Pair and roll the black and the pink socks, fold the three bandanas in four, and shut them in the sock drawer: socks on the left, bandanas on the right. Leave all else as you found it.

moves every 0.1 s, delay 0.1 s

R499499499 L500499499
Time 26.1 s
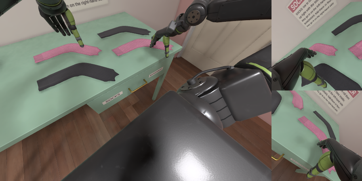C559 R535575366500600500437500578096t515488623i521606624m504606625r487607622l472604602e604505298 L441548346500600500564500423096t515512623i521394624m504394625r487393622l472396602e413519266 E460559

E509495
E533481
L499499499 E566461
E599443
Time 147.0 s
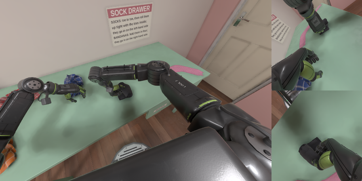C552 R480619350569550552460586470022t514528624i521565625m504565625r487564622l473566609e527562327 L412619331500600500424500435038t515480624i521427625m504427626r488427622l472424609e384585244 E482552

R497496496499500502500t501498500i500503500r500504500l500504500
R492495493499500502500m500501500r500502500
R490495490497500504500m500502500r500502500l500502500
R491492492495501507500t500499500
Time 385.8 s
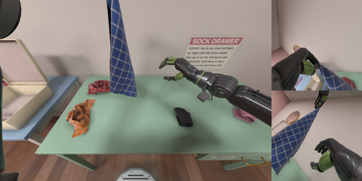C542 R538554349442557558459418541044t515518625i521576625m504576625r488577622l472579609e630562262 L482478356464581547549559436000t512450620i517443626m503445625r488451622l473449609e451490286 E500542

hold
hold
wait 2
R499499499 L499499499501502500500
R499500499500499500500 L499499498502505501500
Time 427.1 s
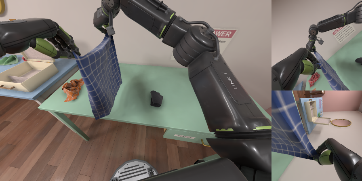C545 R467528393511567573401500516000t514542625i522549625m507549626r488547621l473549609e545521320 L455528319520584550467554422000t513450620i517443626m504446625r488451622l473449609e374530246 E488545

R509518501497500500500 L508517498488508506500
R514518498497500500500 L513518497491506505500
R517517497498500501500 L517517498492505505500
R518517497498500501500 L519516498492505505500
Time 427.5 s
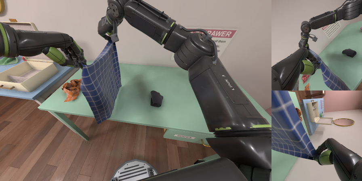C545 R469535394511570570401500515000t514542625i522549625m507549626r488547621l473549609e549526322 L457535319518593533455538419000t513450620i517443626m504446625r488451622l473449609e376529251 E488545

R519516497497500500500 L520516498493504505500
R519516497497499500500 L519516497494504504500e510494516
R519516496e521507501 L519516497496503502500
R519515496498500501500 L519515496
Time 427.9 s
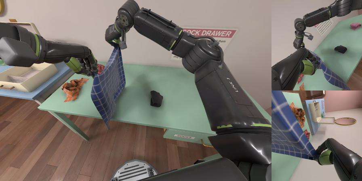C545 R477544392510573567401500515000t514542625i522549625m507549626r488547621l473549609e558530323 L465544317513597520447524419000t513450620i517443626m504446625r488451622l473449609e380527258 E488545

R519514496497500501500 L519516496
R519515497496500500500 L520516496
R520515497497500500500 L520515497
R519516497497500500500 L519516497
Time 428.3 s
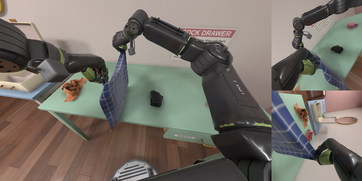C545 R484550391510575565401500515000t514542625i522549625m507549626r488547621l473549609e567534323 L472550316512597519446523419000t513450620i517443626m504446625r488451622l473449609e383527264 E488545

R519516497497500500500 L519516496
R519515496497500501500 L519515496
R519515496497500501500 L518515496
R519515496497500500500 L519516496
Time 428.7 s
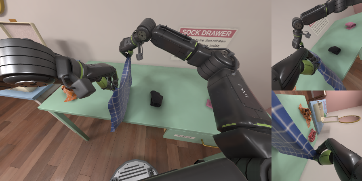C545 R493559390509578561401500515000t514542625i522549625m507549626r488547621l473549609e575538322 L481559315513597519446523419000t513450620i517443626m504445625r488451622l473449609e387527271 E488545

R519515496497500500500 L519516496
R519515497497500500500 L519516496e515500516
R519515497497500500500 L519515496
R519515497498500501500 L518514496
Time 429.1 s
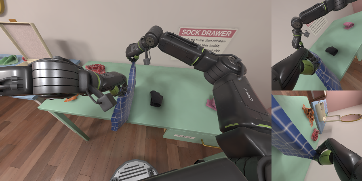C545 R501566389509581558401500515000t514542625i522549625m507549626r488547621l473549609e582542320 L490566314512597519446522419000t513450620i517443626m504445625r488451622l473449609e393528278 E488545

R518514496498500501500 L518515496
R518514496497500500500e514504494 L519516496
R518514496497500500500 L519515496
R519515497498500500500 L518515496
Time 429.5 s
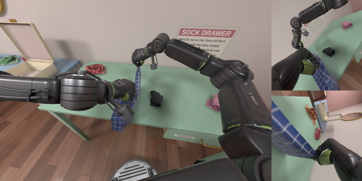C545 R509573387508583555401500515000t514542625i522549625m507549626r488547621l473549609e589546317 L498573312512597519446523419000t513450620i517443626m504445625r488451622l473449609e401530285 E488545

R519516496498500500500 L518515496
R519514496498500500500 L518515496
R518514496497500501500 L518515496
R517514497497500501500 L517514496
